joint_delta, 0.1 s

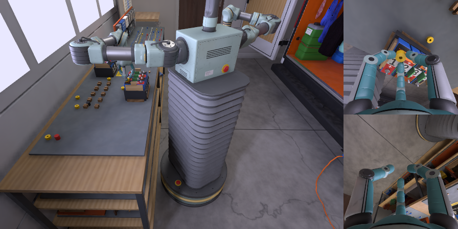R joints 120 85 -108 125 -123 122 108, 328 -421 232, 0 0 -100, 33 94 0, 34, tips 0 -25 146, 22 12 147, -22 12 147. L joints 104 73 -105 132 -121 104 57, 348 340 171, 0 0 -100, 84 54 0, 26, tips 0 21 146, 18 -10 147, -18 -10 146. Torso joints 378. Base. Camera -691 615 729, 67 -39 -64, -50 -87 1

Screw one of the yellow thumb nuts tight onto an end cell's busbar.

R500500500500500500500501t500500500i500501500m499500500 L461504546502484519893501t500500500i500500500m500500500 B500500500
